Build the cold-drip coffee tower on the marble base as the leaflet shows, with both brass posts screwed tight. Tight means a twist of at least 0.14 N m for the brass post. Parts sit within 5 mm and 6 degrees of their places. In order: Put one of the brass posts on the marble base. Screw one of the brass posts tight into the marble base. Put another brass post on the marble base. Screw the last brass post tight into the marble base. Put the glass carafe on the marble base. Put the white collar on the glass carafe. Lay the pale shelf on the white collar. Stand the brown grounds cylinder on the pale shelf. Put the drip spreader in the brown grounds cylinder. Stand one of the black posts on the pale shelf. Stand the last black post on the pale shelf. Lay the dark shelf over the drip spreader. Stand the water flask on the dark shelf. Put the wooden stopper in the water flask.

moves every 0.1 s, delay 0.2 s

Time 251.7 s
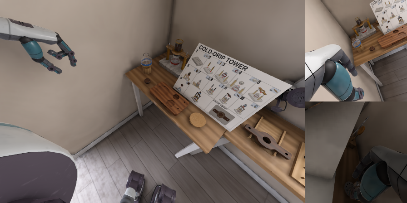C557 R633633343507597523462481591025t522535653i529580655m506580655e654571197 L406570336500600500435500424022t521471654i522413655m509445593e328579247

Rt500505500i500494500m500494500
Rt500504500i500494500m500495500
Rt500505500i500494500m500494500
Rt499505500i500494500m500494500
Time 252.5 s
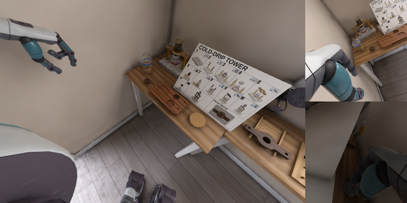C557 R633633343507597523462481591005t522543654i529567655m506570655e654571197 L406570336500600500435500424022t521471654i522413655m509445593e328579247

Rt501510497i500495498m500496498
Rt500506498i500497499
R500495500i500498500
R500490500
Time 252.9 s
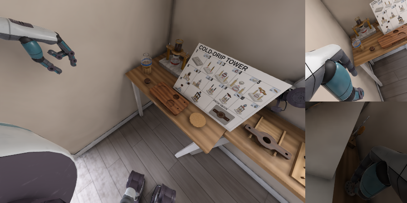C557 R633633343507597523462481591002t523545653i530565653m505570654e654571197 L406570336500600500435500424022t521471654i522413655m509445593e328579247

R500483500e503490499
R500479500500499500500
R500470501500497500500
R498463502500496500500
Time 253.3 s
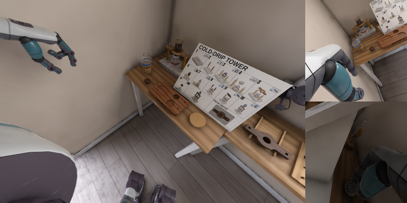C557 R633625343507597523461481590002t523545653i530565654m505570654e655568197 L406570336500600500435500424022t521471654i522413655m509445593e328579247

R495455505500495500500
R491453509500494500500
R485451517500493500500
R479454524500493500500e499496532
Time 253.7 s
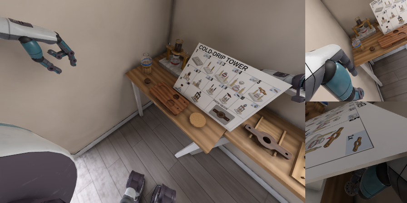C557 R632610346506597524456481588002t523545653i530565654m505570654e656565199 L406570336500600500435500424022t521471654i522413655m509445593e328579247

R473460531500495500500
R469466536500497500500
R465473539
R464475540
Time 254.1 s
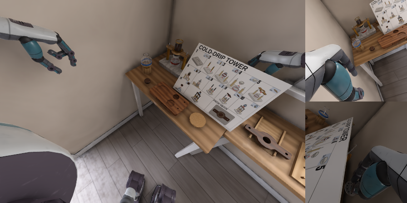C557 R621593357504597524449481584002t523545653i530565654m505570654e654565215 L406570336500600500435500424022t521471654i522413655m509445593e328579247

R463478541500501500500
R462480541500502500500t498507498m501495498e485496550
R462482541500504500500t498508498i500498499e483494550
R462482542501505500500t498509498i500497499e481494548
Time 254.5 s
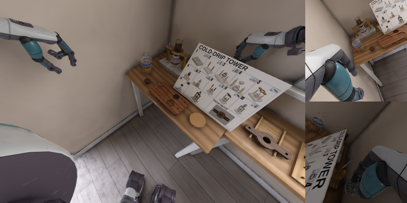C557 R604583376504597524451481585002t522545653i530565654m506570654e649565236 L406570336500600500435500424022t521471654i522413655m509445593e327579247

R462484542501506500500
R462483542501507499500t499509497m500494497
R461483541500507499500
R460483541501507500500
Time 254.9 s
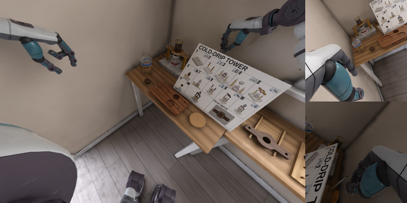C557 R591577391506597523457481588001t522546653i530565654m506570655e640563256 L406570336500600500435500424022t521471654i522413655m509445593e327579247

R459483539501506500500e471488543
R457486536501506500500e469488542
R453489533501505499500e467489540
R450495531501504499500e465493537
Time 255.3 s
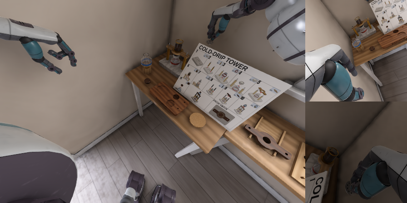C557 R574570407507597522465481592001t522546653i530564654m505569654e627558275 L406570336500600500435500424022t521471654i522413655m509445593e327579247

R449500529501503499500e465495533
R450503527501502500500e464498531
R454507524e467500526
R461510521501501500500e470499523
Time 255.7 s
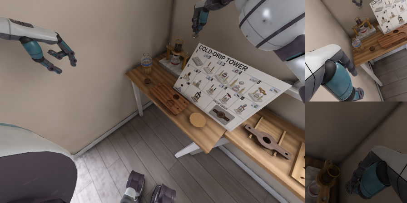C557 R554569419509597522469482593001t522546653i530564654m505569654e612555289 L406570336500600500435500424022t521471654i522413655m509445593e328579247

R471513516
R479514511
R489515505
R496511502t497505498i500499500m501495498
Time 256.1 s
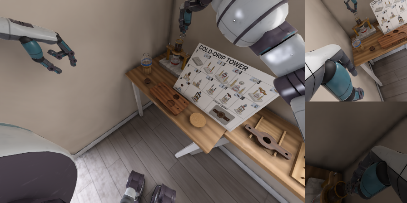C557 R540574427509597522470481593001t522546653i530564654m505569654e602556296 L406570336500600500435500424022t521471654i522413655m509445593e328579247

R501506501
hold
R500501500t498506498
hold
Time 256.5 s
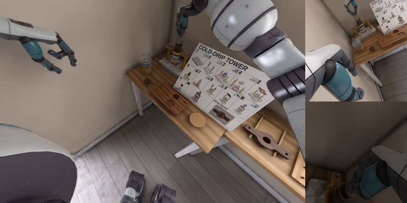C557 R539577427509597523470481593002t522545653i530564654m506570654e601557297 L406570336500600500435500424022t521471654i522413655m509445593e327579247

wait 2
Rt498507498
R501502500499500501500m501494498
R501503500t498508498
R501503500499500502500
R500503499499500502500m500494497
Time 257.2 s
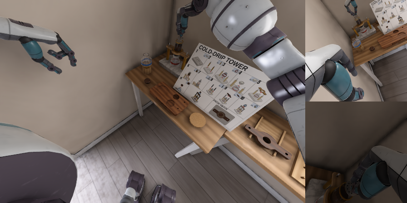C557 R540577427508597522470481593002t522545653i530564654m506570655e601558297 L406570336500600500435500424022t521471654i522413655m509445593e328579247

R500503499498500502500
R500503500m500493497
R500502500499500501500t499508497
R500503500499500501500
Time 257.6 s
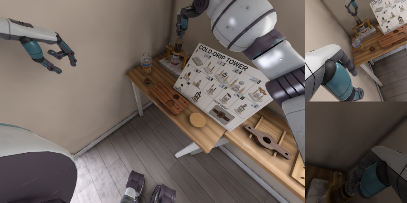C557 R540579427506598520470482594001t522545653i530564654m506569655e601559297 L406570336500600500435500424022t521471654i522413655m509445593e328579247

R501504500499500502500t498509497i499498499
R500505500
R500506500
R500505500
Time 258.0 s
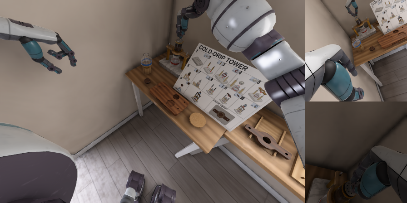C557 R540580427504598519471483594001t522546653i530564654m505569655e601560296 L406570336500600500435500424022t521471654i522413655m509445593e328579247

R500506500t498506499i501500500m501495498
R500506500
R500507500t498506498
R500506500
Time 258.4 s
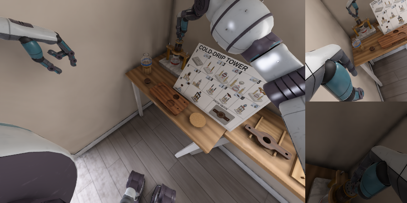C557 R540583427504598519471483594002t522545653i530565654m506570655e601561296 L406570336500600500435500424022t521471654i522413655m509445593e328579247

R500506500
R500505500
R500506500
R500506500t498507498i499499500m500494497
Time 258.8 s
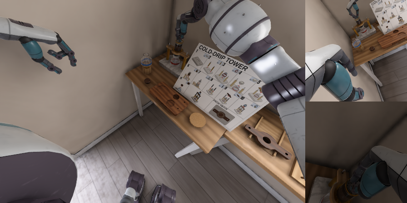C557 R540585427504598519471483594002t522545653i530565654m506570655e601563296 L406570336500600500435500424022t521471654i522413655m509445593e328579247

R500506500
R501505500i499499499
R500500500t499508498i500498499m501493497
hold
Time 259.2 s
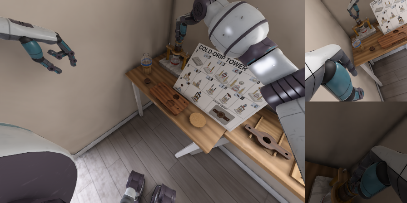C557 R540587427504598519471483594001t522546653i529565654m505570655e601564296 L406570336500600500435500424022t521471654i522413655m509445593e328579247

hold
hold
hold
hold
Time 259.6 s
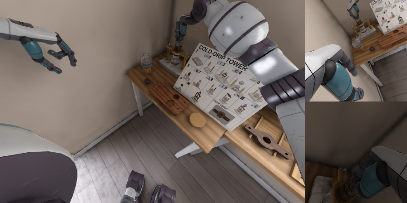C557 R539586427504598519471483594001t522546653i530565654m506570655e601563296 L406570336500600500435500424022t521471654i522413655m509445593e328579247

R501499500t499504498i500499499m500496498
R501497500t500501500i499500500m500499500
Rt500499500i500501500m500501500
R500496500i500501500
R500490500t500499500i500501500m500501500
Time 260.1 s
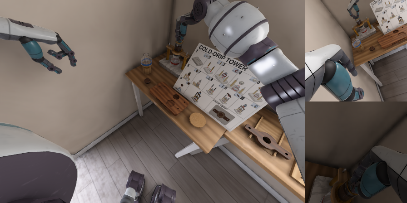C557 R540586427504598519471483594003t522545653i530565654m505571655e601563296 L406570336500600500435500424022t521471654i522413655m509445593e328579247

R500483500t500499500i500502500m500501500
R499479500t500498499i500503500m500502499
R499481500499500500500i500503500
R500489500t500499500
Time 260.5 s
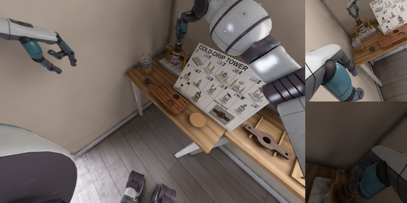C557 R540581427504598519471483594006t522544653i530567654m505573655e601560296 L406570336500600500435500424022t521471654i522413655m509445593e328579247

R500496500t500500501i500503501
Ri500503501m500499500
hold
R500499500t499499500i500503500m500501500
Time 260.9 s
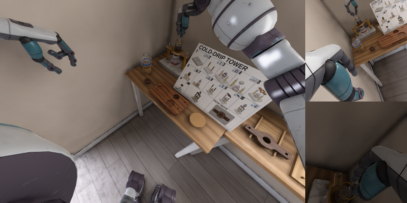C557 R540577427504598518471484594009t522543653i530570654m505574654e600559297 L406570336500600500435500424022t521471654i522413655m509445593e328579247

R500492500t499495500i500506500m500505500
R502483499t500492500i500509500m500508500
R505472495t500489500i500511500m501510500
R511467490t500490500i500510500m500509500e511481497
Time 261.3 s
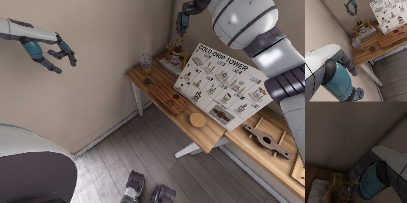C557 R540573427504598518471484594021t521537653i530579655m505579654e600557297 L406570336500600500435500424022t521471654i522413655m509445593e328579246

R521468480499500500500m500506500
R532474472498500500500m500503500
R539487465
R542498463498499501500
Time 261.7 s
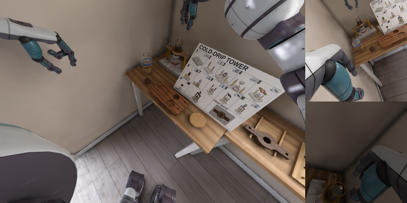C557 R548562419504598518471484594037t521530653i530587655m506586654e608551293 L406570336501600500435500424022t521471654i522413655m509445593e328579247

R543507462e539508465
R542510462498500501500
R542510462497500500500
R541511462
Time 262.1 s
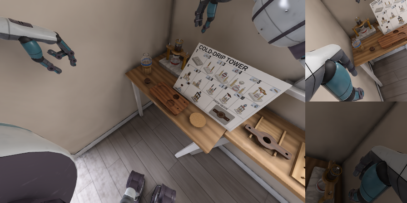C557 R564562404504599517470485594037t521529653i530587655m506587654e624555279 L406570336501600500435501424022t521471654i522413655m509445593e328579246

R542509462
R542511462498500501500e530506457
R542510462497500501500e528503457
R542510462e525503457
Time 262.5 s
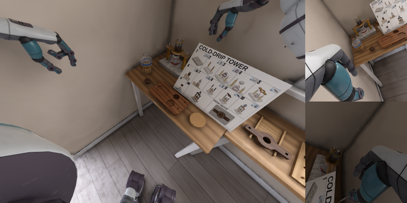C557 R581566388503599515470487595037t521529653i530587655m506587654e636559263 L406570336501600500435501424022t521471654i522413655m509445593e328579246

R541510462e523504456
R542510462498500500500e522502454
R541510461497500501500e520501454
R540510461e518499454
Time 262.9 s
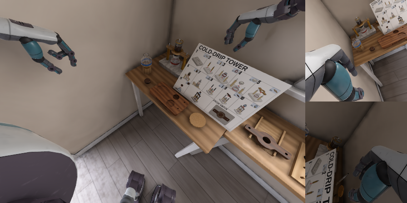C557 R598570373503599512470489595037t521529653i530587655m506587654e646560244 L406570336501600500435501424022t521471654i522413655m509445593e328579246

R539510460498500501500
R538509459498500500500
R537509457498500500500
R535510457498500500500
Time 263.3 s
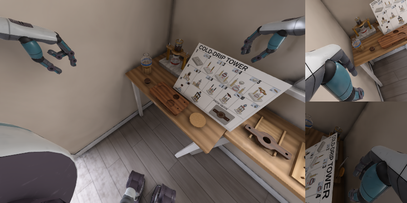C557 R616575354503599510470491595037t521529653i530587655m506587654e653559224 L406570336501600500435501424022t521471654i522413655m509445593e328579246

R533510456498500501500
R532510455497499501500e507486448
R531509454
R530509453498500500500
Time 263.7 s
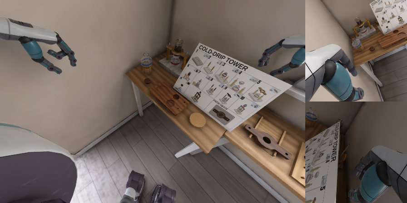C557 R630579336502600508470493595037t521529653i530587655m506587654e657556203 L406570336501600500435501424022t521471654i522413655m509445593e328579246

R529509452498500500500
R528509452498500501500
R528509452498500501500
R528509453498500501500
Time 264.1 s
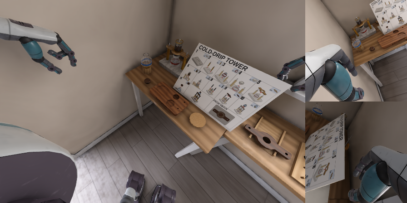C557 R641583316501600506470495595037t521529653i530587655m506587654e657548180 L406570336501600500435501424022t521471654i522413655m509445593e328579246

R528509452
R528509452498500500500
R528509452498500500500
R528510453498500501500e485471463
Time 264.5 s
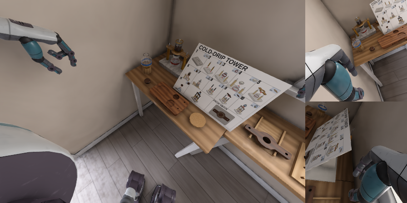C557 R651586298501600504470496595037t521529653i530587655m506587654e653536160 L406570336501600500435501424022t521471654i522413655m509445593e328579246

R529510453498500501500e484475465
R528509453e484478469
R527508454498500500500
R525509457
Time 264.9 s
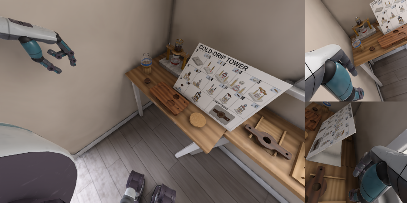C557 R663589279501600503470498595037t521529653i530587655m506587654e647524146 L406570336501600500435501424022t521471654i522413655m509445593e328579247

R522508463498500500500
R519506470
R514504477
R510504483
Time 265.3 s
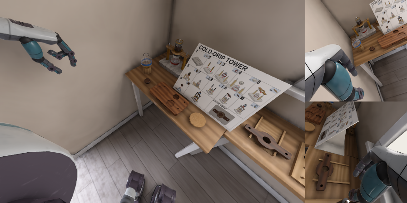C557 R672593263501600501470499595037t521529653i530587655m506587654e641518137 L406570336501600500435500424022t521471654i522413655m509445593e328579247

R506502490499500500500
hold
hold
hold
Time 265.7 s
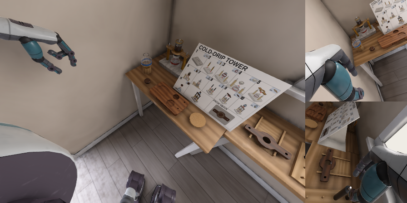C557 R675594258501600500470500595037t521529653i530587655m506587654e640517135 L406570336501600500435500424022t521471654i522413655m509445593e328579247

R499507500499499501500
R498515499
R498524499
R499527500
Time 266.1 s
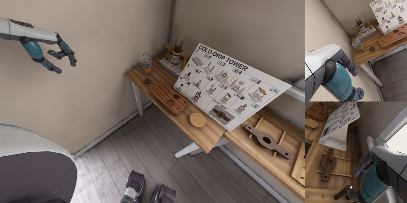C557 R674598258500600499469501595037t521529653i530587655m506587654e641518136 L406570336500600500435500424022t521471654i522413655m509445593e328579247

R499526500
R500521500
R500516500
R500511500
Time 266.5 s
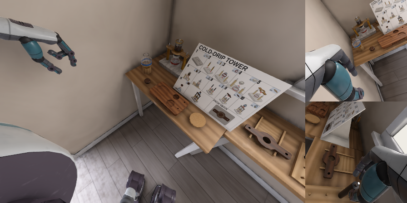C557 R674607258499600499469501595037t521529653i530587655m506587654e642519138 L406570336500600500435500424022t521471654i522413655m509445593e328579246

R500506500
hold
hold
hold
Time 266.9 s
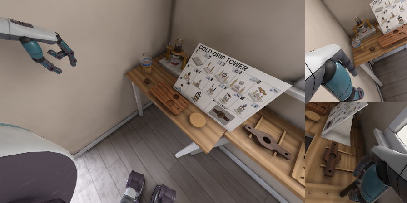C557 R674610258500600499469501595037t521529653i530587655m506587654e642520138 L406570336500600500435500424022t521471654i522413655m509445593e328579247

Rt500505500i500496500m500497500
Rt500507500i500495500m500495500
Ri500495500
Rt500505500i500495500m500495500
Rt500505500i500495500m500495500
Ri500495500m500495500
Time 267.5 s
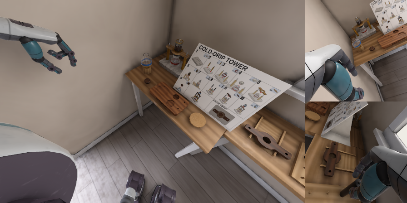C557 R674610258500600499469501595024t521537653i530580655m506581654e642520138 L406570336500600500435500424022t521471654i522413655m509445593e328579247

Rt500505500i500495500m500495500
Rt500505500i500495500m500495500
Rt500500499i500494500m500500499
Ri500494500m500501500
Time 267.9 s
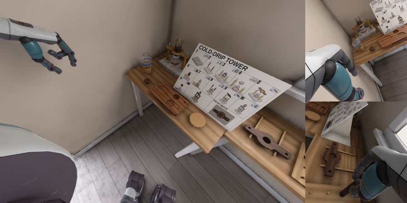C557 R674610258500600499469501595015t521540654i530575655m506576655e642520138 L406570336500600500435500424022t521471654i522413655m509445593e328579247

Rt500508498i500497499m500497499
Rt501515497i500495498m500494499
Rt501515497m500494498
Ri500496498m501493498
